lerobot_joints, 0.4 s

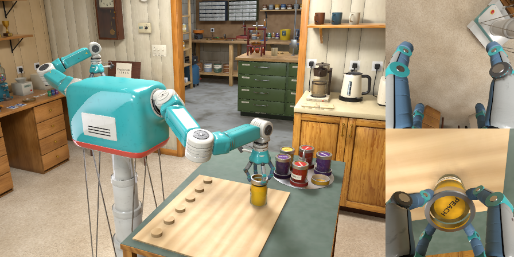R joints -57 54 52 113 -104 92 -149, 75 -648 964, 0 0 -100, 62 -78 0, 64, tips 0 -38 123, 39 0 123, 0 39 122, -38 0 122. L joints 45 92 -16 112 -73 112 -52, 345 439 1196, 0 0 -100, 0 -100 0, 126, tips 0 73 123, 73 0 123, 0 -73 123, -73 0 123. Torso joints 524. Base. Camera -1215 -1095 1645, 82 48 -33, 49 -87 -3
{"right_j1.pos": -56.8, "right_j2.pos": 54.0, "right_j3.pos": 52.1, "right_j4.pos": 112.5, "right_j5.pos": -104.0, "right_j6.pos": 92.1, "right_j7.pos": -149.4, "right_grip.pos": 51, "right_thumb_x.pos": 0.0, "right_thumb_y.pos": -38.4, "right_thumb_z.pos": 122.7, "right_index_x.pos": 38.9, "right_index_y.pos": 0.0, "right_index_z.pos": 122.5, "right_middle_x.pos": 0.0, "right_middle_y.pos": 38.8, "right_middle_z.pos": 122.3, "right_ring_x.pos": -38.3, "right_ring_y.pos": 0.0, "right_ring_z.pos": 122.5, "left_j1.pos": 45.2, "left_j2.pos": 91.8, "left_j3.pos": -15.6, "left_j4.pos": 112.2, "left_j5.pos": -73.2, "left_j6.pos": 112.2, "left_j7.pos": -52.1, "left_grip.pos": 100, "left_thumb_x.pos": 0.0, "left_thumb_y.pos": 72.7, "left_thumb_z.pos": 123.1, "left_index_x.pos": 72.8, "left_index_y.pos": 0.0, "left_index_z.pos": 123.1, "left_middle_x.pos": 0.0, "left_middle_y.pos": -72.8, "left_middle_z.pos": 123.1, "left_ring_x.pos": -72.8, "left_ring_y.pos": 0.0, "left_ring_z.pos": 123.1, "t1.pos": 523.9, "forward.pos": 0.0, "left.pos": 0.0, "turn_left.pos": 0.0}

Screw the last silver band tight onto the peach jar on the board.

{"right_j1.pos": -55.9, "right_j2.pos": 53.7, "right_j3.pos": 50.0, "right_j4.pos": 111.7, "right_j5.pos": -105.3, "right_j6.pos": 90.7, "right_j7.pos": -149.7, "right_grip.pos": 39, "right_thumb_x.pos": 0.0, "right_thumb_y.pos": -9.3, "right_thumb_z.pos": 111.4, "right_index_x.pos": -1.4, "right_index_y.pos": 0.0, "right_index_z.pos": 104.1, "right_middle_x.pos": 0.0, "right_middle_y.pos": -0.8, "right_middle_z.pos": 104.1, "right_ring_x.pos": 1.1, "right_ring_y.pos": 0.0, "right_ring_z.pos": 104.4, "left_j1.pos": 45.5, "left_j2.pos": 91.6, "left_j3.pos": -15.7, "left_j4.pos": 112.2, "left_j5.pos": -73.2, "left_j6.pos": 112.4, "left_j7.pos": -51.9, "left_grip.pos": 100, "left_thumb_x.pos": 0.0, "left_thumb_y.pos": 72.7, "left_thumb_z.pos": 123.1, "left_index_x.pos": 72.8, "left_index_y.pos": 0.0, "left_index_z.pos": 123.1, "left_middle_x.pos": 0.0, "left_middle_y.pos": -72.8, "left_middle_z.pos": 123.1, "left_ring_x.pos": -72.8, "left_ring_y.pos": 0.0, "left_ring_z.pos": 123.1, "t1.pos": 523.9, "forward.pos": -0.2, "left.pos": 0.0, "turn_left.pos": 0.0}
